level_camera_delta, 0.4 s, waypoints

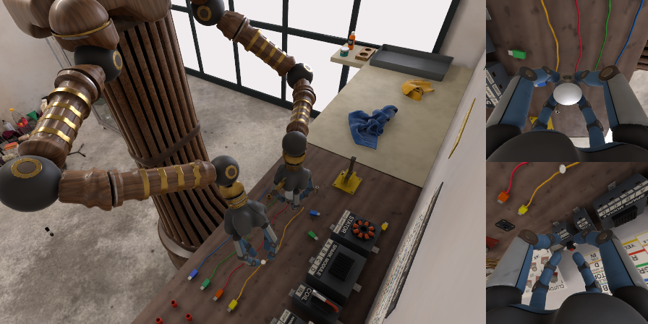R -12 806 411, 30 87 -40, 80 -45 -39, 41, tips 0 -30 179, 32 0 179, 0 30 179, -30 0 179. L 115 921 696, 0 100 0, -99 0 -10, 47, tips 0 33 178, 32 0 177, 0 -33 178, -34 0 178. Base. Camera 1016, -6 71 70, 100 8 0

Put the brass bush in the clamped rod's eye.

R513530603515500511498t500501500i498500500m500500500r500500500 L555442529502551500485t500487494i482500492m500518492r519500491
